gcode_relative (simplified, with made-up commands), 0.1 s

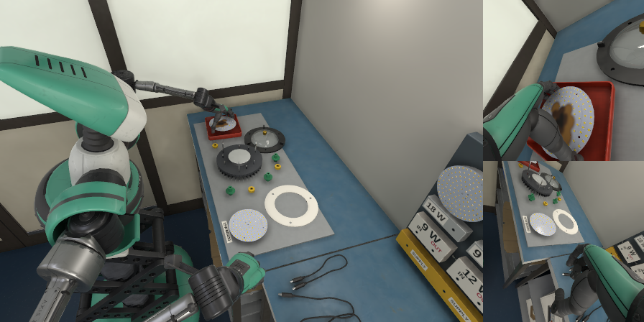R 360 -379 957, 1 0 -100, 72 70 1, 29, tips 16 16 107, 16 78 107, 6 43 74, -10 40 66, -22 39 59. L 502 444 832, 0 2 -100, -80 -60 -1, 96, tips 15 22 117, 21 -119 116, 4 -118 118, -13 -114 118, -28 -111 98. Base. Camera 296 -664 1605, 19 72 -67, 96 -27 -1

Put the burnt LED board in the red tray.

T1 G91 G1 X0.0 Y0.0 Z0.0 A0.0 B0.0 C0.0 S29.5
T2 G91 G1 X0.4 Y-0.8 Z-2.5
